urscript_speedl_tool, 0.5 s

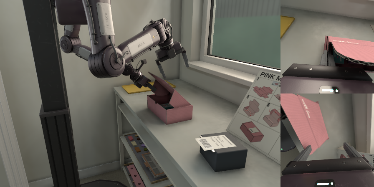R 160 219 964, 36 92 15, 91 -38 14, 110. L 66 363 1128, 70 66 27, 38 -2 -93, 2. Base. Camera 477, -1 32 95, 100 3 0

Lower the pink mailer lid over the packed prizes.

speedl(in_tool([0.139, -0.037, 0.025, 0.14, -0.04, -0.37]), a=5) # right
rq_move(0) # right
speedl(in_tool([0.000, -0.001, 0.000, 0.00, 0.00, 0.00]), a=5) # left
rq_move(255) # left
set_base([0.000, 0.000, 0.000])
